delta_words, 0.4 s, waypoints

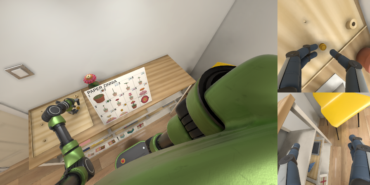R 441 859 368, 42 63 65, 62 33 -71, 126, tips 0 -75 146, 12 74 147, -12 74 147. L -480 757 335, -8 96 28, 29 -24 93, 32, tips 0 25 145, 12 -24 147, -12 -24 146. Base. Camera 1660, 0 85 53, 100 0 0

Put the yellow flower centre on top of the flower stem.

R right 0 L left 5 up 4 away 8 tipnear 18 cw 2 tipright 4 open 1t500500500i500500500m500500500 B500500500
